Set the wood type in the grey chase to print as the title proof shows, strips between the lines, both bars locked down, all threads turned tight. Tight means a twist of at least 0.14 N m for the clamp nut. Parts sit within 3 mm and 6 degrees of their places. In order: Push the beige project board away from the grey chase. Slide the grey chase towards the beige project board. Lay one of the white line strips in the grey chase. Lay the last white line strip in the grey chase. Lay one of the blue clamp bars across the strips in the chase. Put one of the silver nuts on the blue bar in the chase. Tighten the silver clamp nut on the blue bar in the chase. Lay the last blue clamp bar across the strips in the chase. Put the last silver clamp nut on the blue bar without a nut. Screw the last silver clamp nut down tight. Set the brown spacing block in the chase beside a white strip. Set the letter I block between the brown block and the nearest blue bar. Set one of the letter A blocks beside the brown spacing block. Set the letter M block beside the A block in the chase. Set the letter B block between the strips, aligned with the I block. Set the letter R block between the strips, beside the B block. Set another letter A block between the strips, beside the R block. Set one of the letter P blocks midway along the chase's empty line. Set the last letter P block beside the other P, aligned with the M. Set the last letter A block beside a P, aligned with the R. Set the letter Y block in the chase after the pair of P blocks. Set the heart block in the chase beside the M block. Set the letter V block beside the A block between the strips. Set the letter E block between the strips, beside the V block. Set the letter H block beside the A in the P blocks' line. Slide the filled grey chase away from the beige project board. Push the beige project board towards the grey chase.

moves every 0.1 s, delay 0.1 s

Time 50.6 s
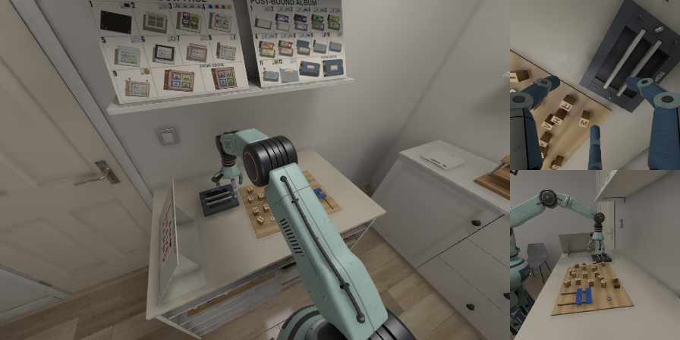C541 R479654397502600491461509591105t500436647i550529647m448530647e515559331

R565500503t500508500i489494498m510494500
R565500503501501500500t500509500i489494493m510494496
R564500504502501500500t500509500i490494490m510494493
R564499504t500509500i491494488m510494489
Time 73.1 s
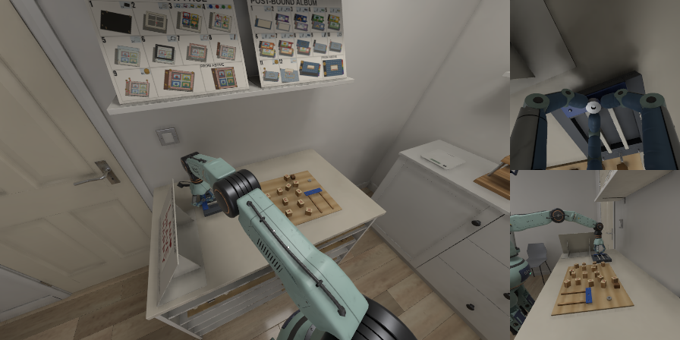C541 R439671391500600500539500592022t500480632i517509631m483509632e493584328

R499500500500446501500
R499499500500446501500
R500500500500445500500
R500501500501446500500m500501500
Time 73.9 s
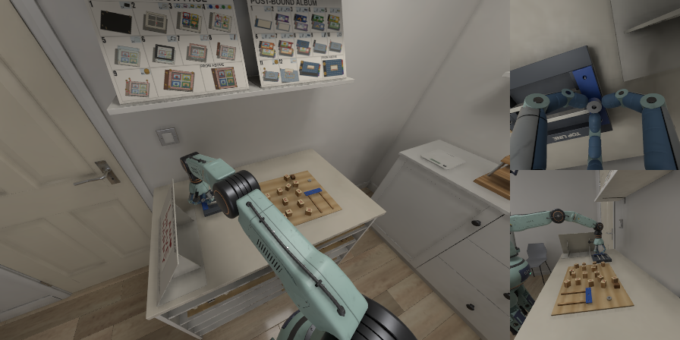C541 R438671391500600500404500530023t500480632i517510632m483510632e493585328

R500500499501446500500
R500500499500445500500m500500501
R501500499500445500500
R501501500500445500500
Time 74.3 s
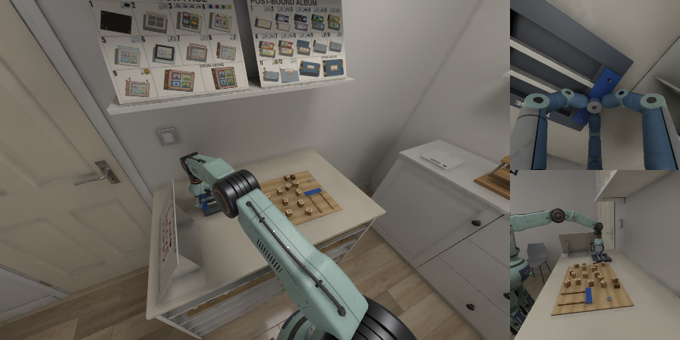C541 R438671391500600500413500450024t500480632i517510632m482510632e493585328

R501500500500445500500
R501500500501445500500
R500500500501445501500t500505501i496498501m505498500
R500500499500446501500
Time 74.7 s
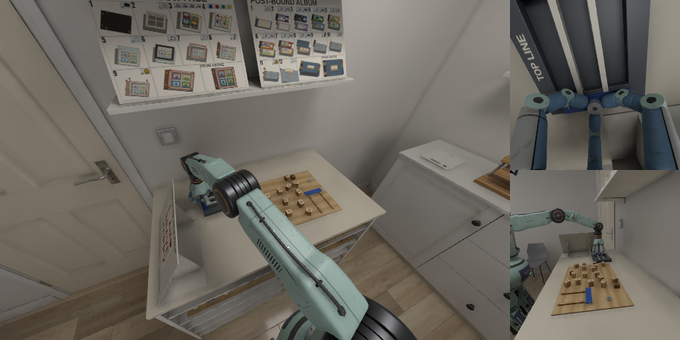C541 R439671391500600500480500402023t500480632i517510632m483510633e493584328

R501500500500449500500i496498500m505498500
R501500500500468500500t500499499i495497499m501500499
Rt500503498i496497497m504497497
Rt500506496i493495494m508495494
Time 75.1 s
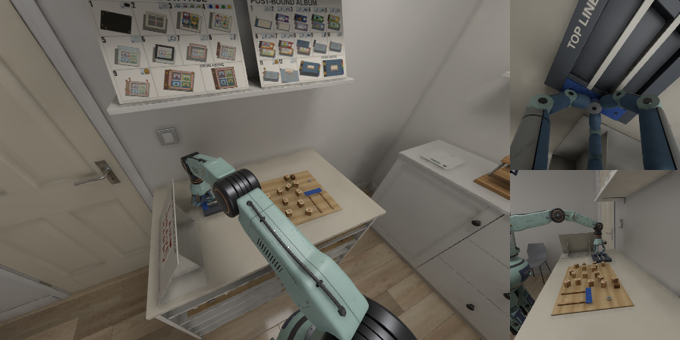C541 R439671391500600500546500411017t500483634i513508633m486508634e493584328

Rt500507496
R499500500500504500500
R499499500500523500500
R499499500500544500500
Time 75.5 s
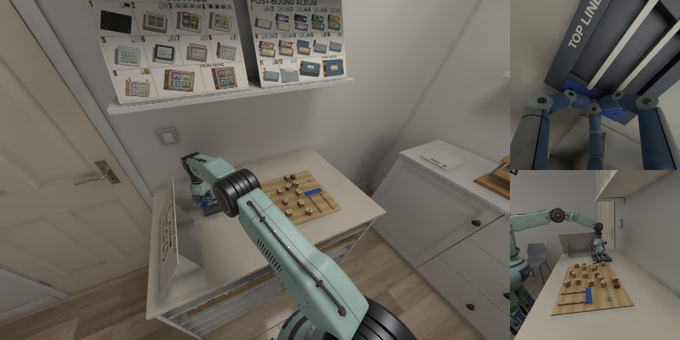C541 R439671391500600499545500411015t500484632i512508632m487508632e493584328

R499499500500553499500i493495495m507494495
R499499500500555499500t500507496m507493494
R499499500500555500500i491494494m508492494
R499499501499555500500t500508495i490494493m508492493
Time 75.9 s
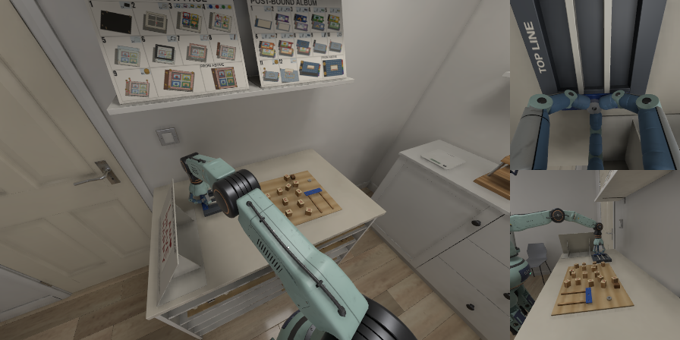C541 R439671391500600500474500404015t500484632i513507632m488509632e493584328

R500499501499555500500
R500499501500555500500
R500499501500555500500
R500499501499554500500
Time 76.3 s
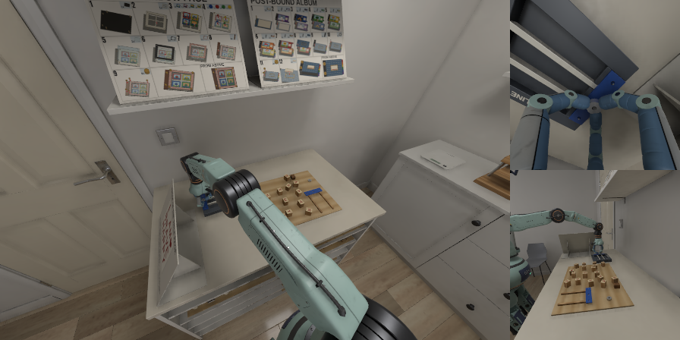C541 R439671391500600500410500455014t500484632i513507632m488508632e493584328

R500499501499554500500
R500499501499555500500
R500499501500555500500
R500499501500554500500
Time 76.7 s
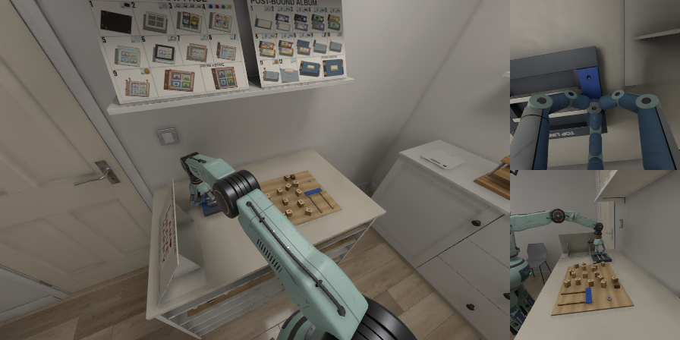C541 R439672391500600500407500537014t500484632i513507632m488508632e493585328

R501499501499554500500m507492494
R501499501499555500500
R501499501500555499500
R501499500500555500500
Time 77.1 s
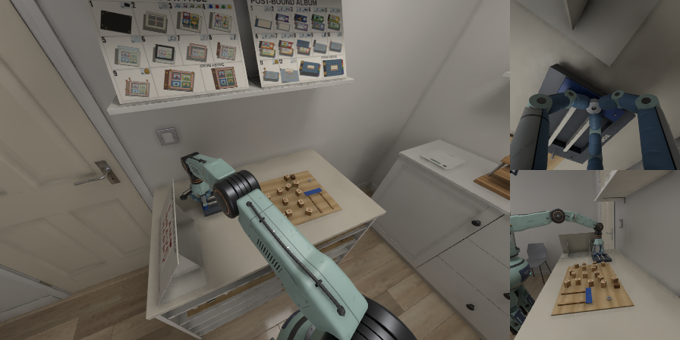C541 R439672391500600500464500593014t500483633i513507632m488507632e493585328

R501499500500554500500
R501499500499555500500
R501499500499554500500
R501499500500555500500
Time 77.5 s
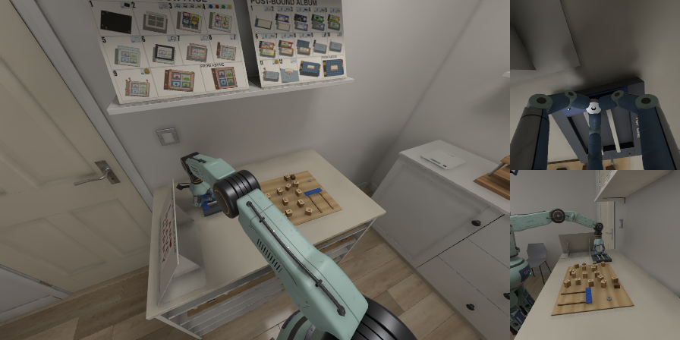C541 R439672391500600500554500584014t500483633i512507632m487507632e493585328

R501499500500555500500
R500499499500555500500
R500499499500554500500i492494494m507492493
R500499499499554500500t500506496i494496496m506494495
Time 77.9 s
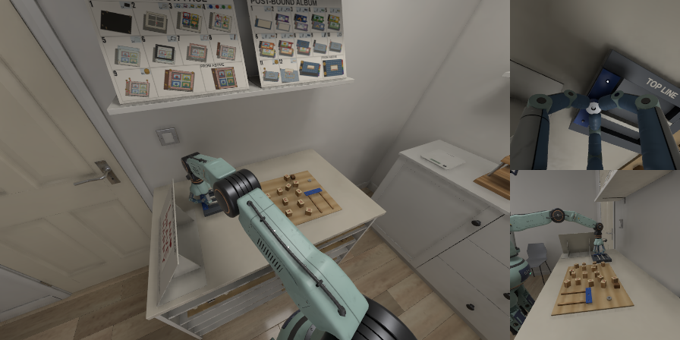C541 R439672391500600500599500515014t500483633i512507632m487507632e493583328

R500499499499554500500t500502499i498498499m502498499
R500499500500547499500t500499500i501500500m499500500
R500499500500508499500t500497500i503501500m498501500
R500500500500467500500t500496499i503502499m498501499
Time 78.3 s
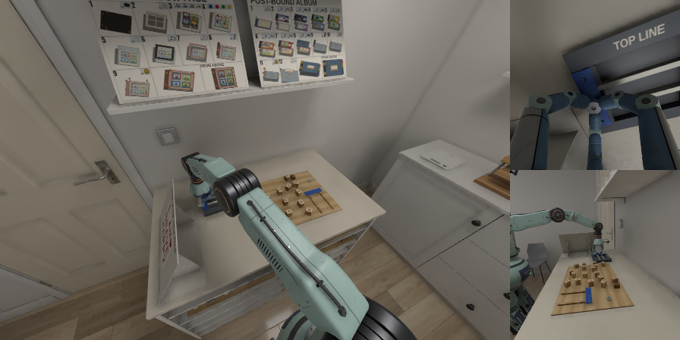C541 R439671391500600500586500449017t500482633i513507633m486508633e493584328

R500500501500449500500i502501499m498501499
R500500501500445500500t500499500
R500500500500445500500
R500500500500445501500i501501500
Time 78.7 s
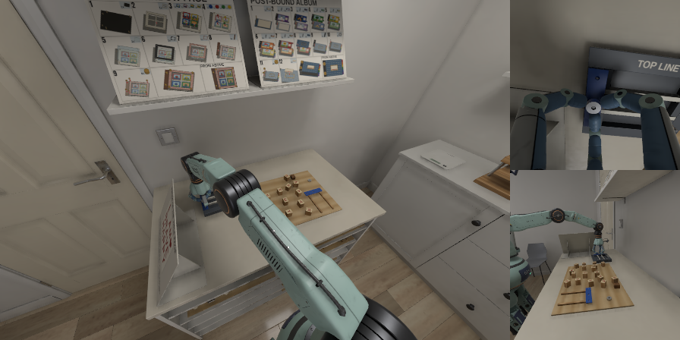C541 R439671391501600500598500522022t500479632i516509632m484509632e493584328

R500500501500445501500t500501500m499501500
R500500501501446500500
R499500501501445500500i501501501
R499500500500445500500
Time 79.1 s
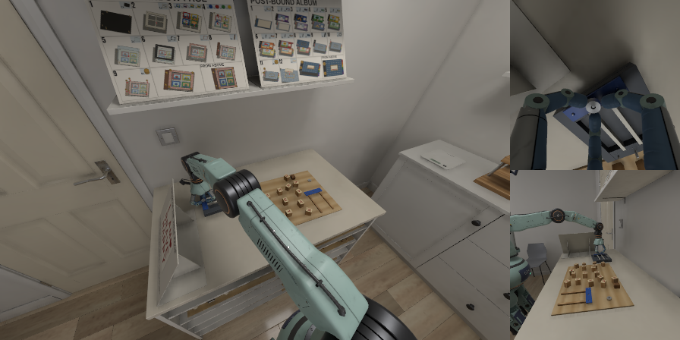C541 R439671391500600500550500587023t500480633i516510632m483510632e493585328

R499500500500445500500
R499500500500445501500
R499500500500445501500
R500500500501446500500
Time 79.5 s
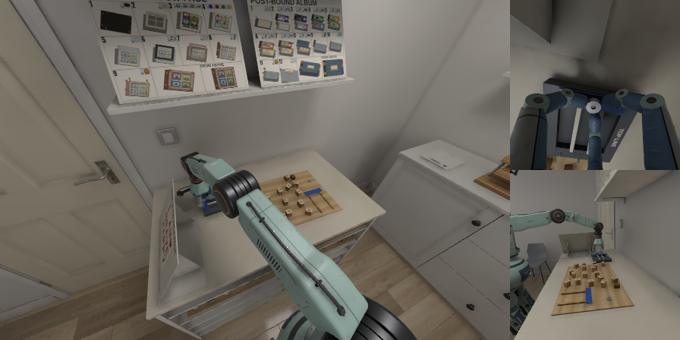C541 R439671391500600500479500598024t500480633i517510633m483510632e493585328

R500500500501446500500
R499499499500446500500
R500500499500445500500
R500500500500445500500
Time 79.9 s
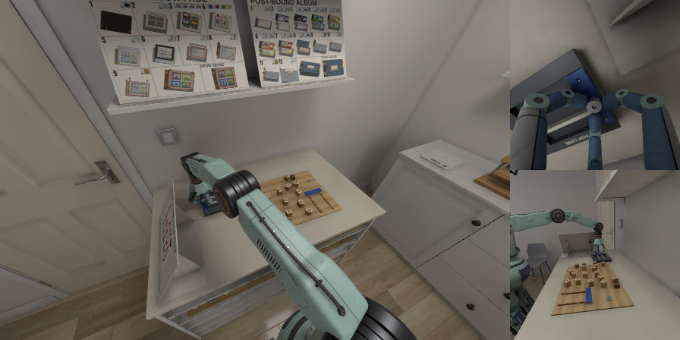C541 R438671391500600500408500540024t500480633i517510633m483510632e493585328

R500500500501446500500
R500500499501445500500
R500500499500445500500
R500500499500445500500
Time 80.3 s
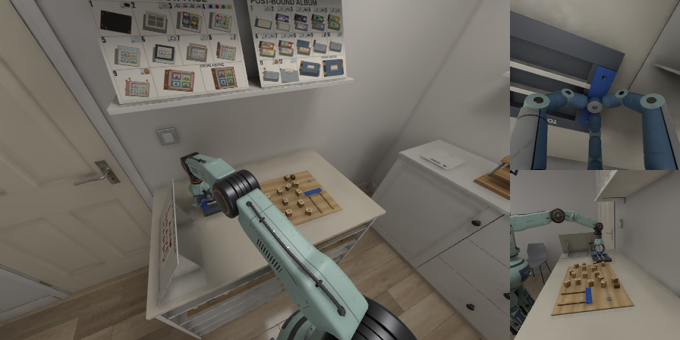C541 R439671391500600500409500460024t500480633i517510633m483510632e493585328

R501500500501445500500
R501500500501446500500
R501500499500445500500
R500500500500445500500t500505500i496497500m504498501
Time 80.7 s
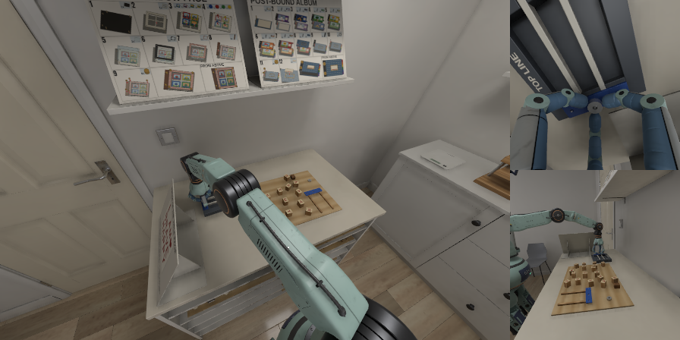C541 R439671391500600500459500409024t500480633i517510633m483510632e493584328

R500500500500446501500
R501500500500449500500t500505500i495497500m504498500
R501500500501469500500t500499500i499500500m505497500
Rt500501499i497498498m503498498
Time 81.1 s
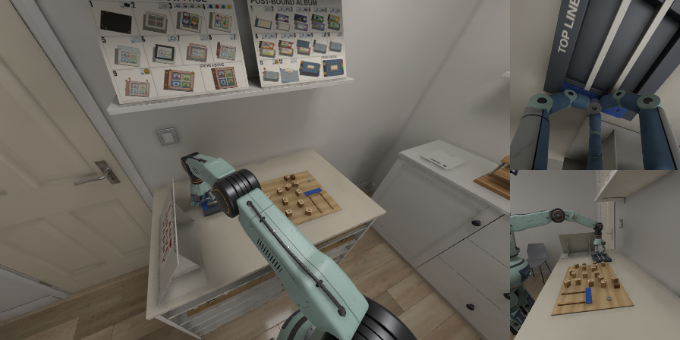C541 R439671391500600500538499407017t500483633i514508633m485509633e493584328

R500500500500499500500t500505497i494496495m507496495
R500500500t500509495i489493492m510494492
Rt500509494i489493492m510494492
R500499500500504500500t500508495i490494493
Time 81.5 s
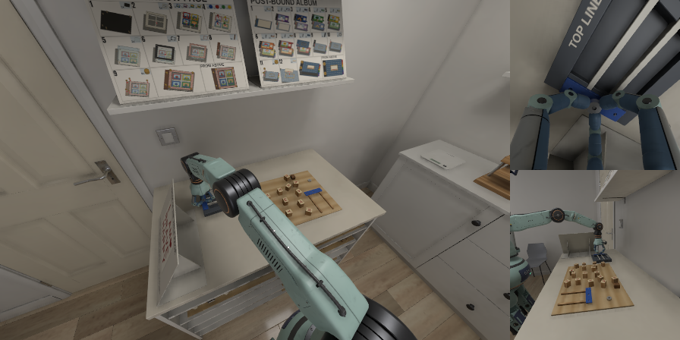C541 R439671391500600500547500412015t500484633i513508632m487508633e493584328

R499499500500523500500
R499499500500543500500
R499499500500553500500
R499499500499555500500
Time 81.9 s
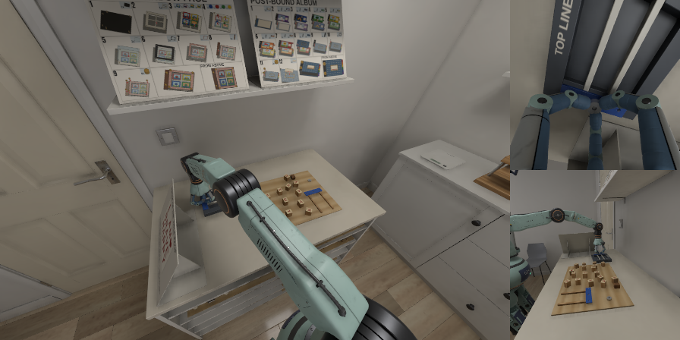C541 R439672391500600500514500401014t500484632i513508632m488508632e493584328

R499499500499555500500
R499499501500555500500
R499499501500554500500
R499499501499554500500
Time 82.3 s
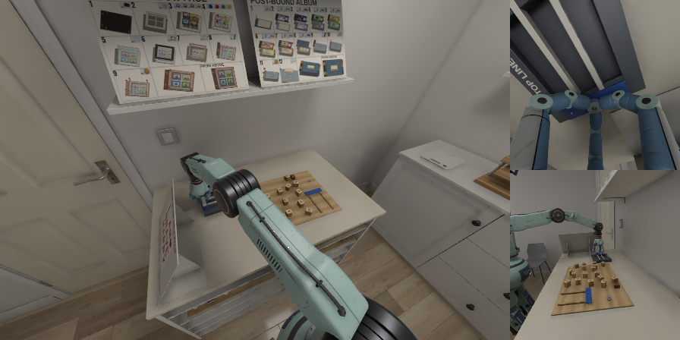C541 R439672391500600500436500423014t500484632i513507632m488508632e493584328

R499499501499555500500
R500499501500555500500
R500499501500555500500i490494493m507493494
R500499501499555500500
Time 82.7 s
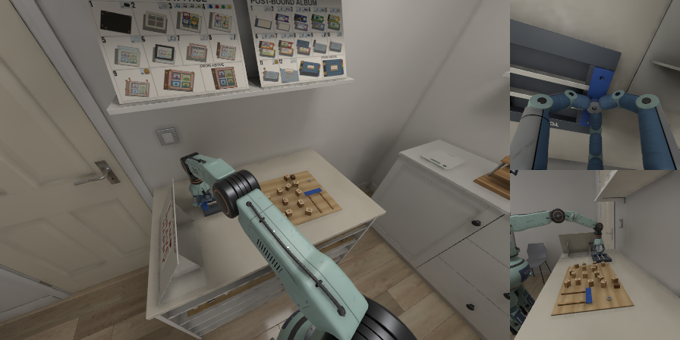C541 R439672391500600500400500495014t500484632i513507632m488508632e493584328

R500499501499555500500
R500499501500555500500
R500499501500554500500
R501499501499555500500
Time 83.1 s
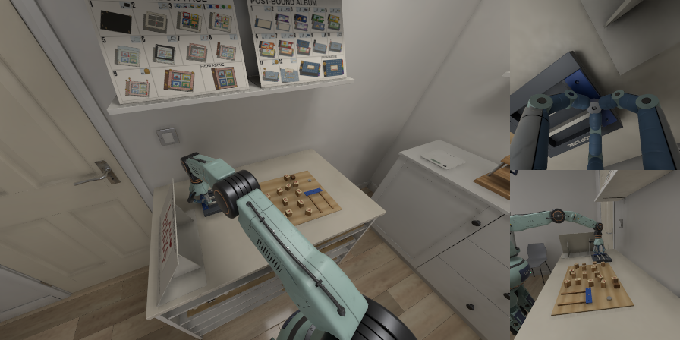C541 R439672391500600500429500571014t500484632i513507632m488508632e493585328

R501499501499554500500
R501499501500554499500
R501499501500555500500
R501499500500555500500
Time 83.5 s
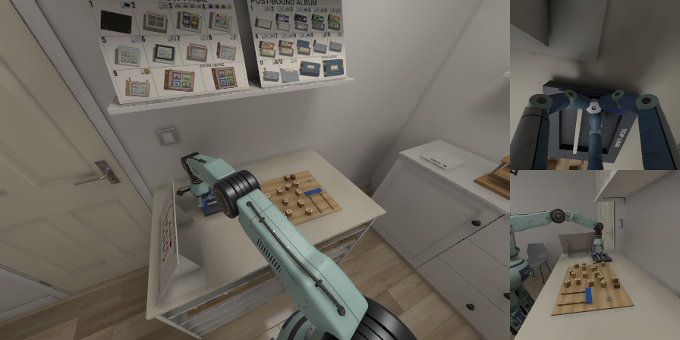C541 R439672391500600500505500600014t500484632i513507632m488508632e493585328

R501499500499555500500
R501499500499555500500
R501498500500554500500m507492494
R501498500500555499500
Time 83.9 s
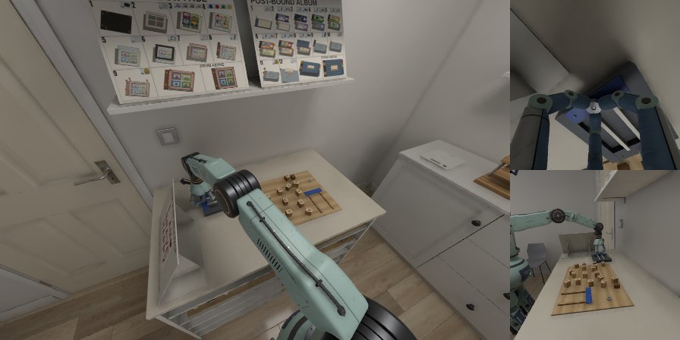C541 R439672391500600500578500563014t500484632i513507632m487508632e493585328

R500499500500555500500
R500499499500554500500t500506496i494495495m506494495
R500498499499554500500t500502499i498498499m503498499
R500499499499548500500t500499500i501500500m500501500
